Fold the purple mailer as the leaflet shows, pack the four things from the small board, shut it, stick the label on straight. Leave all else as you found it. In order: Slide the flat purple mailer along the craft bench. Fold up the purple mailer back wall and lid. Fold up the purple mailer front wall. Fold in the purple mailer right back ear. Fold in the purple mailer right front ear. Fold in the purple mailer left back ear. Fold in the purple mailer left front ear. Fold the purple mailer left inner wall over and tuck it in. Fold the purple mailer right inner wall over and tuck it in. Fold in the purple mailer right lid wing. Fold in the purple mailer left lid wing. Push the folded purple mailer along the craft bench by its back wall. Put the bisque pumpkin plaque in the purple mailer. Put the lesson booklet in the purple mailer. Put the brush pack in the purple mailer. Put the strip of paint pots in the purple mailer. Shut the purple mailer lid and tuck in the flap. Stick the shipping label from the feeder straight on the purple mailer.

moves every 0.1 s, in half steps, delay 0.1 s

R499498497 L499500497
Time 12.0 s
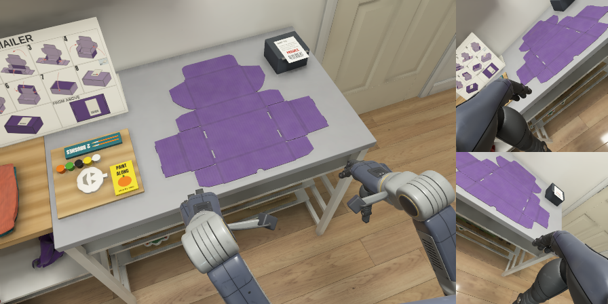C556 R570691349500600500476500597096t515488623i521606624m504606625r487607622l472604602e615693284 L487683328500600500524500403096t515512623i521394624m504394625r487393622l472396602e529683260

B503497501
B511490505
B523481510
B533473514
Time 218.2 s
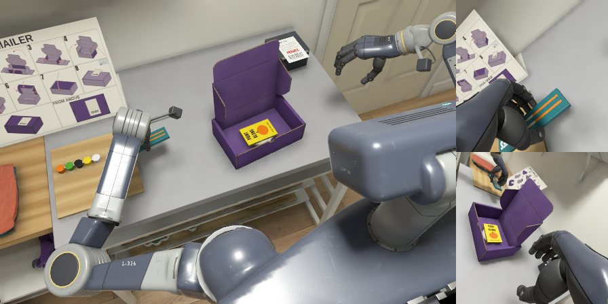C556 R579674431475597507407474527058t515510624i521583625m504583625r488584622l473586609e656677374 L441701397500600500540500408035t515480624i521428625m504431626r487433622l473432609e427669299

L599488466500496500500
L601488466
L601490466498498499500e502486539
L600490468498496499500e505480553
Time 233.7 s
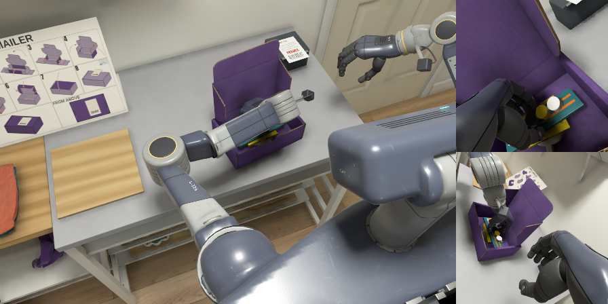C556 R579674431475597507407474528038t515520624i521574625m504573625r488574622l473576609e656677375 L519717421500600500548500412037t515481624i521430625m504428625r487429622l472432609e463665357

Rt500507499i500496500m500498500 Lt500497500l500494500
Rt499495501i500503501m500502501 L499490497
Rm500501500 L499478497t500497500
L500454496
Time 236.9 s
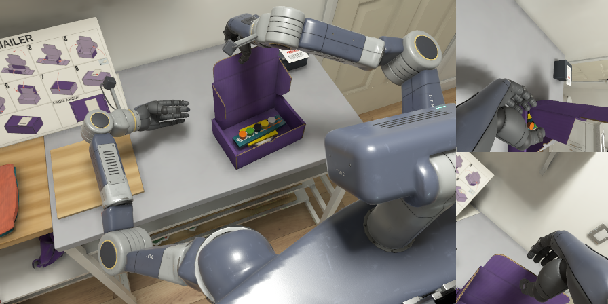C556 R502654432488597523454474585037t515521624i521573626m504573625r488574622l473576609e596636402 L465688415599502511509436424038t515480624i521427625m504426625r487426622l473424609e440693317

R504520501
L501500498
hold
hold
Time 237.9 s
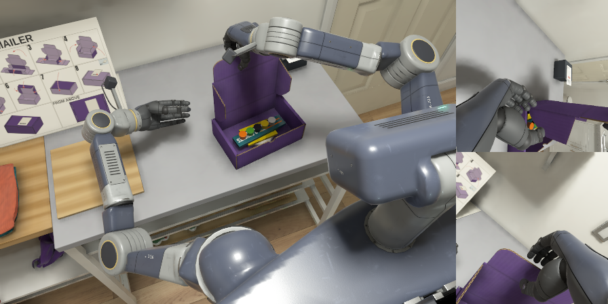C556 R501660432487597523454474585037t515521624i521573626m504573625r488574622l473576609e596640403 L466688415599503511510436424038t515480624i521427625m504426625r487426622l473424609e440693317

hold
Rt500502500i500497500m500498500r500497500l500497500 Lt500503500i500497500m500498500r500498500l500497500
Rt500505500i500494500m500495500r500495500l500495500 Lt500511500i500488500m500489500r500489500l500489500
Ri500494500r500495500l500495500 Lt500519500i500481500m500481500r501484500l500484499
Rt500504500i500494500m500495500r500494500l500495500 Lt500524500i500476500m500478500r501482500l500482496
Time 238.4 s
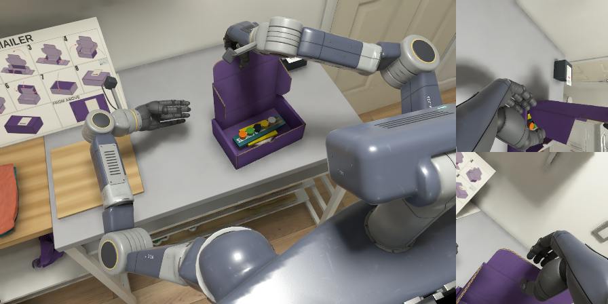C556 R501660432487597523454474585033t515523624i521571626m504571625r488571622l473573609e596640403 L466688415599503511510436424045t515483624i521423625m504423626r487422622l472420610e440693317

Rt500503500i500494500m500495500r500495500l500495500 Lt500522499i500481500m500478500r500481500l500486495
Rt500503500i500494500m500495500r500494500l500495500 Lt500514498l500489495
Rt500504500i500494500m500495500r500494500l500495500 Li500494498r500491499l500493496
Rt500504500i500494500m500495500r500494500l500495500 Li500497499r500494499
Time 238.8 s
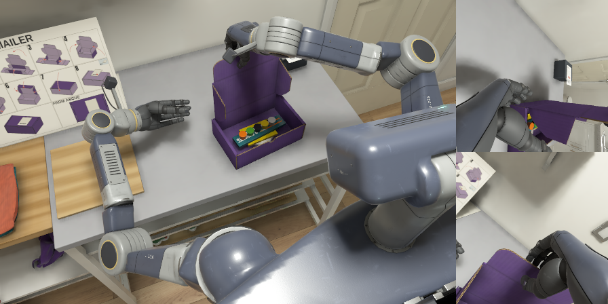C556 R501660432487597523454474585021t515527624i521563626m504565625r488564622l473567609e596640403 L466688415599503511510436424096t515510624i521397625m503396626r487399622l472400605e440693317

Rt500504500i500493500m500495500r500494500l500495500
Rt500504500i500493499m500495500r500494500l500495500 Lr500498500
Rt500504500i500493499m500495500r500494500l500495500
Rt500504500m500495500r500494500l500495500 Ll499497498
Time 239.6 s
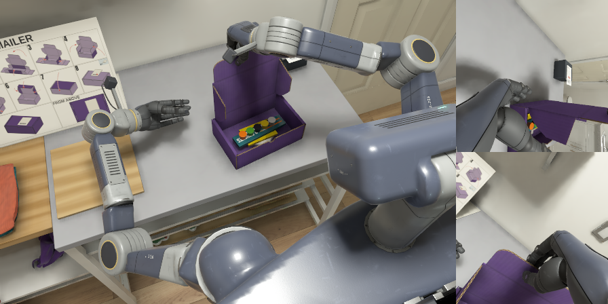C556 R501660432487597523454474585001t515535625i521552625m504552626r487552622l472555609e596640403 L466688415599503511510436424096t515512623i521394624m503394626r487393621l473399604e440693317

R503500497t503522491i499488495m500497497r501496498l501498499 L503498499
R514504480506500502500r501496498l501498499e515496499
R526506456510502506500t502522491i498488495m500496498e528498500
R533510442512502507500e534502500
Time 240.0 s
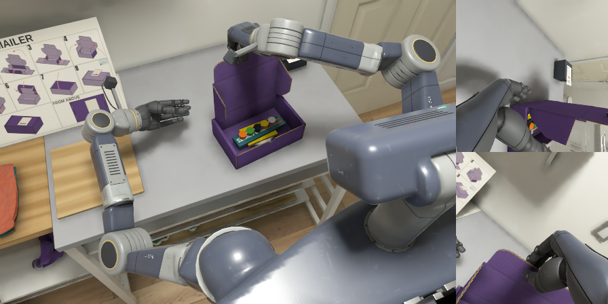C556 R502660431487596524453472584000t515537624i522550625m504551624r488551622l472553609e598639403 L466688415599503511510436424096t515512623i521394624m503394626r487393621l473399604e440693317

R533514442514502508500e530506501
R527516459520502510500e523508501
R516520476525502514500e519510501
R512522485526502515500e516514502
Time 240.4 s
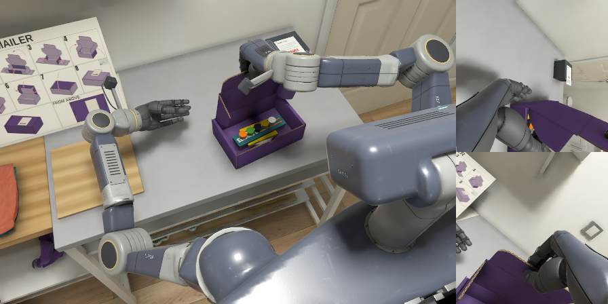C556 R508662420481591536456459580000t514537624i519550625m503551624r488551622l472552609e604639403 L466688415599503511510436424096t515512623i521394624m503394626r487393621l473399604e440693317

R509526488526500515500
R505530498528500515500
R500534506531502519500
R497538514533502519500
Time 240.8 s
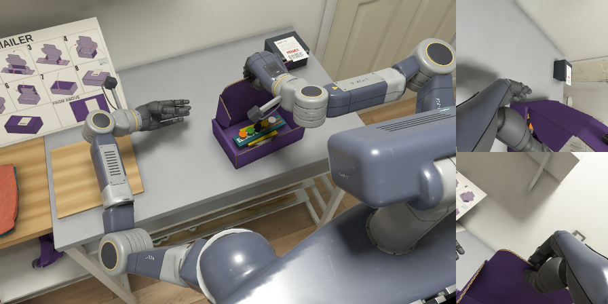C556 R509663418472580553462440570000t514538623i519550625m503551624r488551622l472552609e607642403 L466687415599503511510436424096t515512623i521394624m503394626r487393621l473399604e440693317

R496542516534500518500e490540505
R498542512534500518500e488538504
R500540504535502520500r500497499e483542506 L503498499
R504540501535502520500e477546504 Le500496500
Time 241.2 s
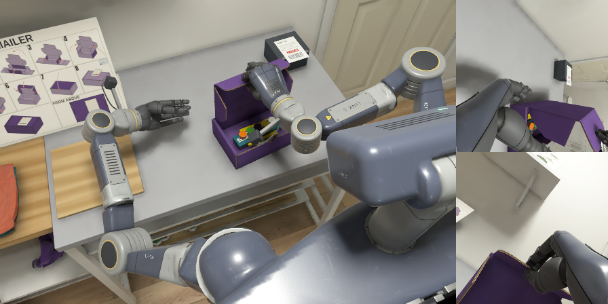C556 R508668420461556573473417549000t514538624i519551625m503551624r488551622l473551609e605650404 L466688415599503511510436424096t515512623i521394624m503394626r487393621l473398604e440694317

R504540501535500520500e476544501 Le501496498
R499544508533500519500e472546500 Le500500500
R494544515532500517500
R493544517528500515500e476554495
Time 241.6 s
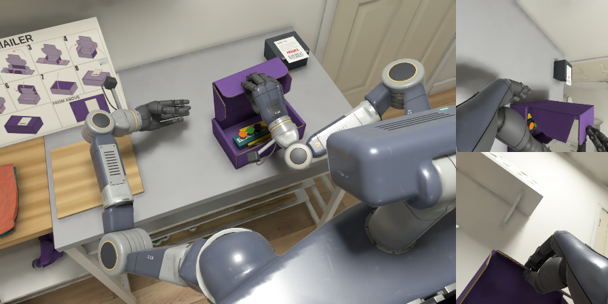C556 R507674421454527585487404524000t514537624i519551625m503552624r487551622l473551609e599659405 L466688415599503511510436424096t515512623i521394624m503394626r487393621l473398604e440693317

R493542517523500513500e484562492
R498534512512500507500e497550492
hold
R509514488e514520497
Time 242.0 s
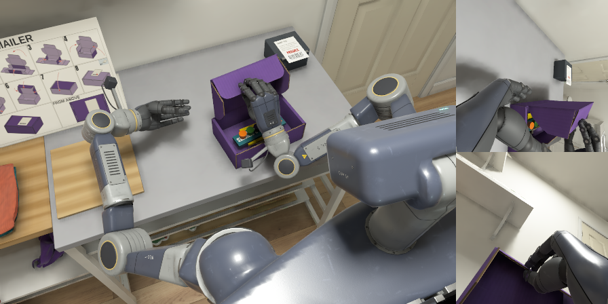C556 R506679424453505588498400504001t514537624i518553626m503555625r487552622l473551609e596669404 L466688415599503511510436424096t515512623i521394624m503394626r487393621l473398604e440693317

R518508471491500495500e526526495
R523504462490500494500e531532493
R524504460489500496500m501492497e531536491
R527508459491500496500e531542486
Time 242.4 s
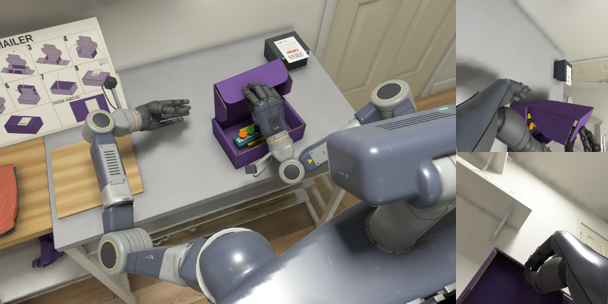C556 R509678418453507588496400506001t515538624i518553626m503554625r487552622l473551609e600674403 L466688415599503511510436424096t515512623i521394624m503394626r487393621l473398603e440693317

R527512457491500496500e530546484 L504500500
R527514457491500496500e527550480 L527510508
R527516457493500497500e526550478 L556524522501500503500
R525522458491500495500e525552473 L572532530503500503500
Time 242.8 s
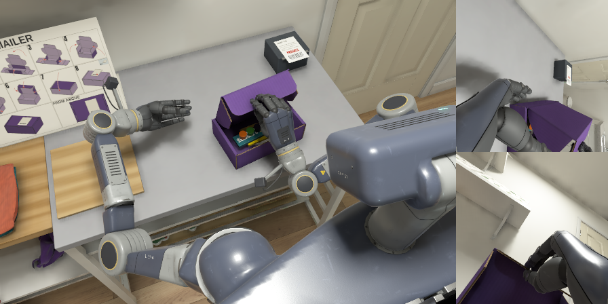C556 R514679409453511587495401510000t515538624i518552626m503554625r487552622l473551609e606683400 L468689416599503511510436424096t515512623i521394624m503394626r487393621l473398603e441694317

R524528460490500494500e525554469 L575534529504500501500
R524532460490500494500e524554466 L573534528504500501500
R523532462491502496500e525552465 L571532528504500501500
R516522476493502497500e516534474 L548522519
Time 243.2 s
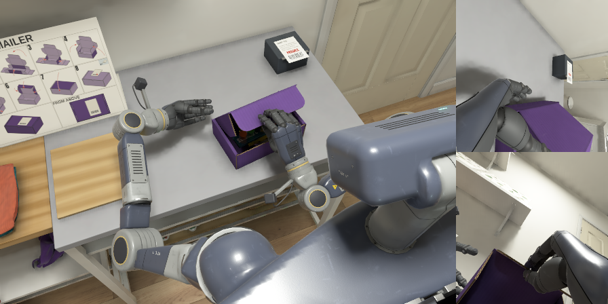C556 R519684399453517587491402515000t515538624i519552626m503553625r487551622l473551609e611694394 L483696422599504511511438422096t515512623i521394624m503394626r487393621l473398603e446699320

R508510490e509514488 L519508505502500501500
L503500499
hold
hold
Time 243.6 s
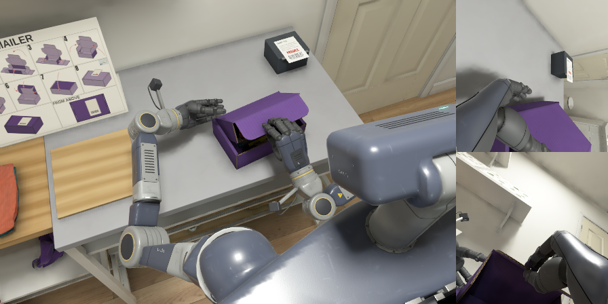C556 R521687396454520586491402518000t515538624i519552626m503552625r487551622l473551609e613698390 L490699425599504510511439421096t515512623i521394624m503394626r487393621l473397603e448701322

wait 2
L498500499
hold
Rt501521491r501496498
L503498499
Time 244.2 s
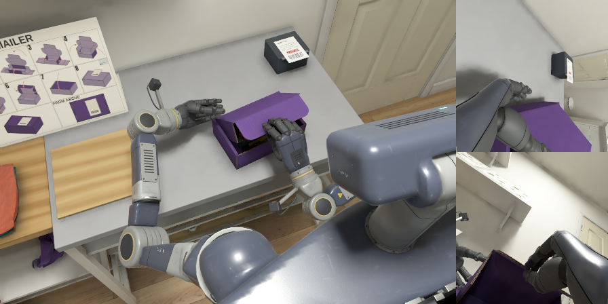C556 R521687396454520586491402518000t515538624i519552626m503552624r487551622l473551609e613698390 L489699425599504510511439421096t515512623i521394624m503394626r487393621l473397603e448701322

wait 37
Rt500521491m501493496r501497499
hold
hold
hold
R496502494t500514495i501490496m501495498r500498499 L510506497
R492504488496502499500t500503499i500498499m500499499r500499500 L517514494500502500500
R488506487488498493500t500499500i500501500m500501500r500501500l500501500 L520518493
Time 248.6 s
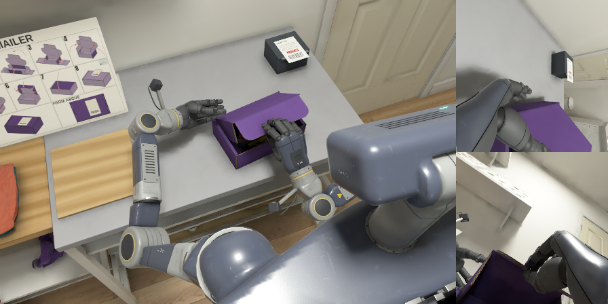C556 R520687395454520586491402518000t514537624i519552626m504552624r487552622l473551609e612699390 L491700425599504510511439422096t515512623i521394624m503394626r487393621l472397603e448701322

R487510489477494487500t500498500i499503500m500503500r500503500l500503500 L520516493
R487514489472490483500t500498500i499503500m500504500r500504500l500504500 L516510493
R487518489472490483500t500497499i499506499m500506500r500507500l500506500 L507502494501500503500
R485518490472490483500t501488499i501518500m500511500r500518499l499517500 L505502493503502503500
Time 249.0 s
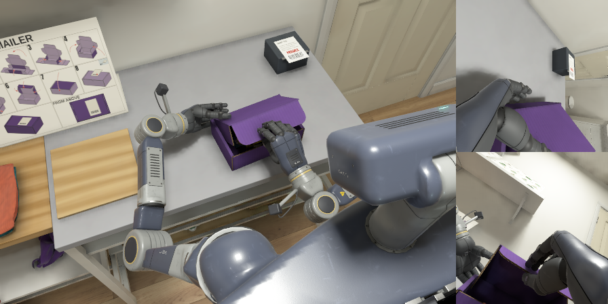C556 R518690393453539580480408533011t514531625i518556626m504558625r487555622l473554609e611701388 L493703424599505510511439421096t515512623i521394624m503394626r487393621l473396602e450703321

R484518492472490483500t501483499i501522498m500518500r500524499l498519501 Ll498499500
R489518496475490486500t502484499i503516499m501517499r501514499l500515500e501498503 L504500495502500501500
R494518498481490488500t500496501i502505500m501515500r500505500l500509500e509492505
R497518501487490490500t500503501i502498501e517488505 L503500497502500501500
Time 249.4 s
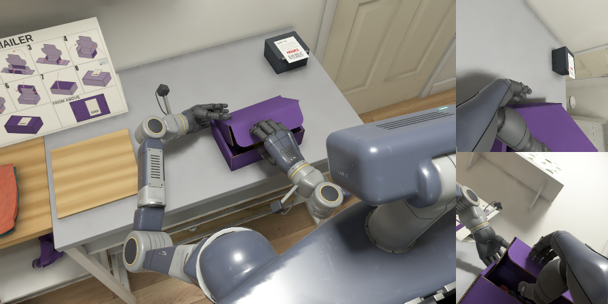C556 R515695391454558567467419548047t515515624i520577624m504576624r488576621l472574609e611702388 L494703423599506509511441420096t516512623i521394624m503394626r487393621l472395602e450704320

R500520504490492492500r500499500l500502500 L503500497
R500522506493494495500t500503500m500501501
R498520510m500498501r500498500 Ll499501501
R496518511m500497502r500499500 L503500499
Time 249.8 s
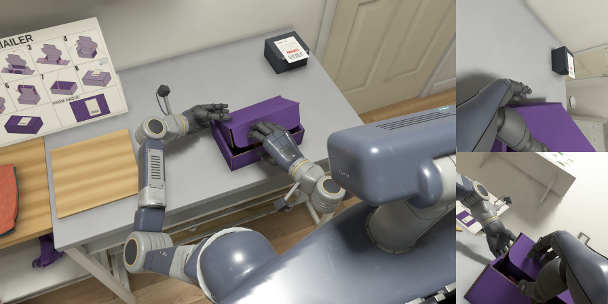C556 R515699391453564561460423551044t515519625i521574625m504582624r488575621l472577609e615700388 L494703423599507509511442419096t515512623i521394624m503394626r487393621l472395602e450704320

R496518511m500496502
R494514515m500497502
R494510515 Ll499501501
Rm500499501
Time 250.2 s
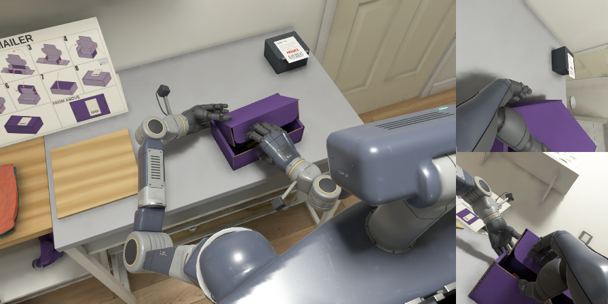C556 R513702393453564560460424551040t515519625i521574625m504576625r487575621l472577609e616700388 L494703423599507509511442419096t515512623i521394624m503394626r487393621l472395602e450704320

hold
hold
Rm499501500
Rm499502500
hold
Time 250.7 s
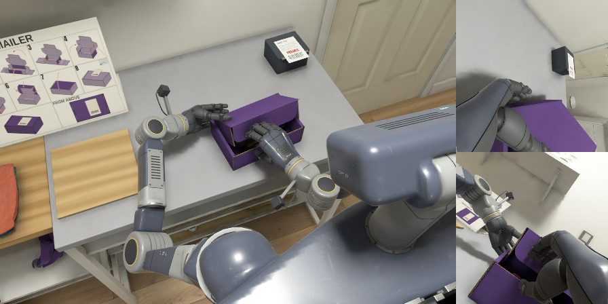C556 R513702394453564560460424551039t515519625i521574625m504574626r488574621l472577609e616700388 L494703423599507509511442419096t516512623i521394624m503394626r487393621l472395602e450704320

Rr500501500
Ll499501501
Lt499501499
hold
R501500503 Lt498500499
Rm500502501
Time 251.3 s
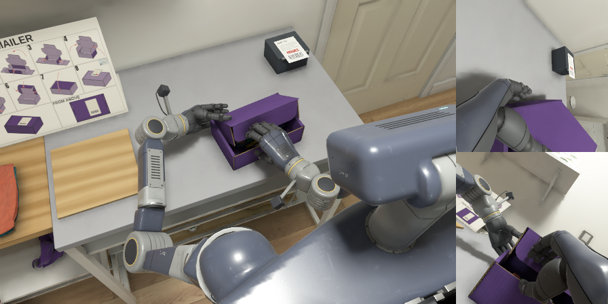C556 R513703394453565560460424551040t515519625i521574625m504574625r488575621l472577609e616700388 L494703423599507509511442419096t516512622i521394624m503394626r487393621l472396602e450704320

Rr500501501 Lt498498500
Lt498497501
Lt498496501
Lt498496501
hold
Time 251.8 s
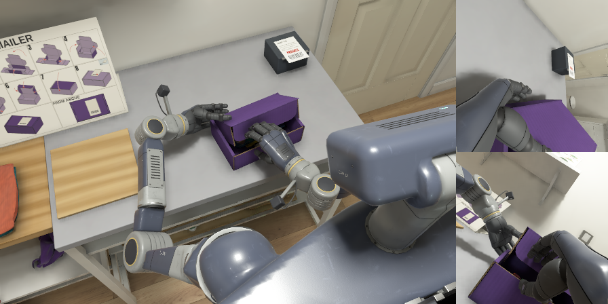C556 R513703394453565560460424551040t515519625i521574625m504575625r488575622l472577609e616700388 L494703423599507509511442419096t516510623i521394624m503394626r487393621l472396602e450704320

hold
Ll500500499
Rr500500499
Lt497499500
hold
hold
Rr500500501
Ll498498499
Ll498497498
hold
Lt497499500
hold
Rr500500499
Rm500501500
hold
hold
Rr500500501 Ll499497498
hold
hold
Rm501502501
Rr500501500
Ll499499499
Rm500502501
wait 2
R500504500r500501500 L503500497504500501500
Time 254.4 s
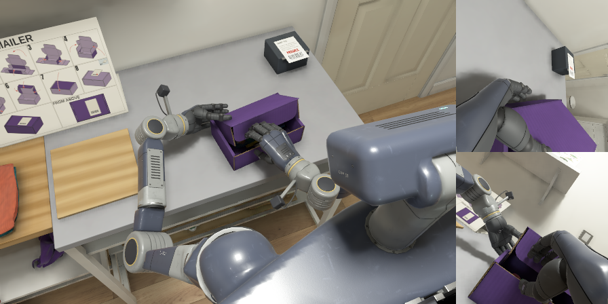C556 R513703395453565560460424551039t515519625i521574625m504574625r488574622l472577609e616700388 L494703423599506509511442419096t515509623i521394624m503394626r487393621l472396602e450704320

R494520493500504500500m499503501 L500504489515502506500
R488536487500506500500 L496508481525504512500
R490534487e483514493 L499508480528502515500
R497522492 L504508484527500513500
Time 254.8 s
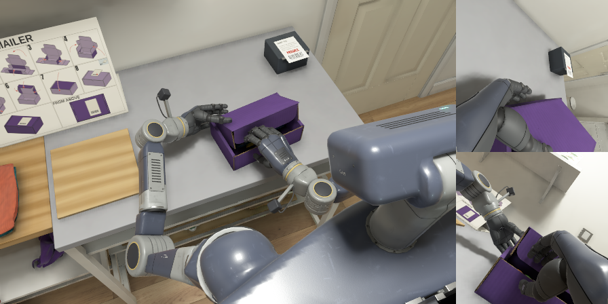C556 R512707393455565561462424552039t515519625i521574625m504574625r488575622l472577609e614703386 L493704421599510508512451414096t517507623i521394624m503394626r487393621l472396603e451706318

R501510498 L509508488522500511500l498497498
R503502497m501505501 L508508490518502509500t492501499
R521490480500506500500 L509510488518502509500t490501499l500498499
R538480468498512499500m501507501 L509512488520500510500t488502499e512516481
